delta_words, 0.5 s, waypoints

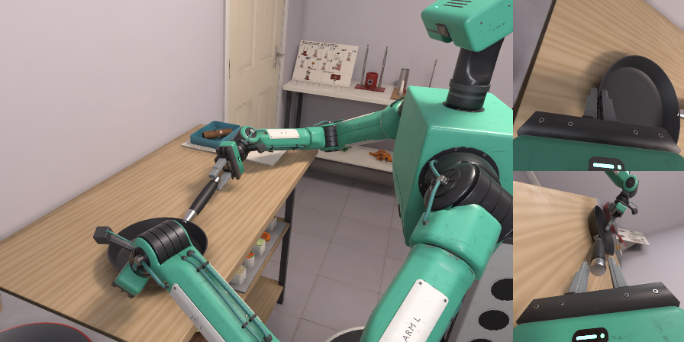R -91 514 961, -37 25 -90, -29 -95 -14, 36. L -239 558 609, -49 74 46, 36 -30 88, 6. Base. Camera 588, 2 45 89, 100 -5 0

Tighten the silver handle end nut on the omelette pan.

R right 1 away 2 tipaway 2 ccw 2 tipleft 6 close 15 L right 1 up 1 tipaway 0 close 6 B500501500
